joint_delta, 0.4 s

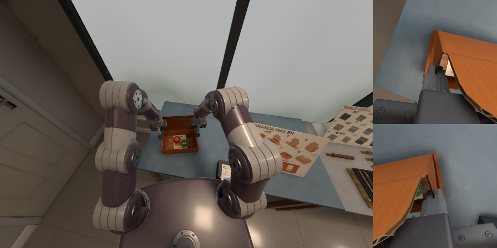R joints -10 20 42 87 -4 18 15, 485 -119 194, 22 2 -98, -2 -100 -2, 2. L joints -11 47 -9 118 -4 11 16, 489 112 196, 22 -3 -97, 2 -100 3, 2. Torso joints 790. Base. Camera 16 -7 878, 60 -6 -80, -9 -100 0

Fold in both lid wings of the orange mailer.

R484396668576676215335498 L501493571640535156462498 B500500500
